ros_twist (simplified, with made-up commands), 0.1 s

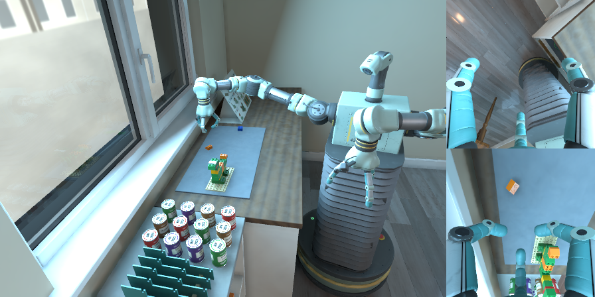R 200 -760 173, 0 0 -100, 27 96 0, 48, tips 0 -32 133, 28 17 132, -27 16 133. L 510 -16 241, 0 0 -100, 0 -100 0, 142, tips 0 82 147, 71 -41 147, -71 -41 147. Base. Camera 1325 -53 841, -75 -41 -51, -44 89 -7

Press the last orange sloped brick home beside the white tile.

right_twist: {linear: {x: -0.131, y: -0.076, z: -0.236}, angular: {x: 0.07, y: -0.03, z: -0.20}}
right_gripper: {position: 0.049}
right_thumb: {thumb_x: 0.000, thumb_y: 0.000, thumb_z: 0.000}
right_index: {index_x: 0.000, index_y: 0.000, index_z: 0.000}
right_middle: {middle_x: 0.000, middle_y: 0.000, middle_z: 0.000}
left_twist: {linear: {x: 0.000, y: 0.000, z: 0.000}, angular: {x: 0.00, y: 0.00, z: 0.00}}
left_gripper: {position: 0.142}
left_thumb: {thumb_x: 0.000, thumb_y: 0.000, thumb_z: 0.000}
left_index: {index_x: 0.000, index_y: 0.000, index_z: 0.000}
left_middle: {middle_x: 0.000, middle_y: 0.000, middle_z: 0.000}
cmd_vel: {linear: {x: 0.000, y: 0.000}, angular: {z: 0.00}}
